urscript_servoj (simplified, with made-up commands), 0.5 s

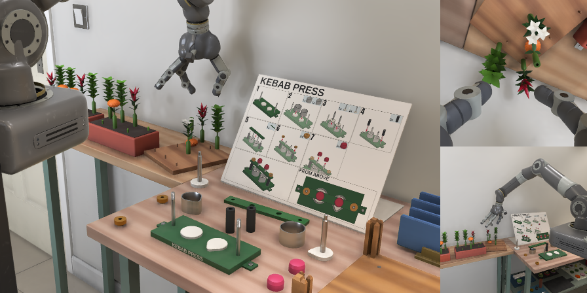R joints 9 53 18 73 -31 48 -98, 803 34 203, 25 4 -97, -15 99 0, 51, tips 0 -39 176, 30 124 157, 0 36 178, -30 124 157. Torso joints 934. Camera -544 -671 583, 85 41 -34, 44 -90 1
servoj([0.1520, 0.9322, 0.3142, 1.2803, -0.5456, 0.8329, -1.7112])
rq_move(170)
set_thumb([0.000, -0.039, 0.176])
set_index([0.030, 0.124, 0.157])
set_middle([0.000, 0.036, 0.178])
set_ring([-0.030, 0.124, 0.157])
set_torso([0.934])

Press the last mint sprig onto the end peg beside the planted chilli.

servoj([0.2106, 0.9825, 0.3303, 1.2480, -0.5441, 0.8101, -1.7896])
set_index([0.030, 0.124, 0.158])
set_middle([0.000, 0.035, 0.178])
set_ring([-0.030, 0.124, 0.158])
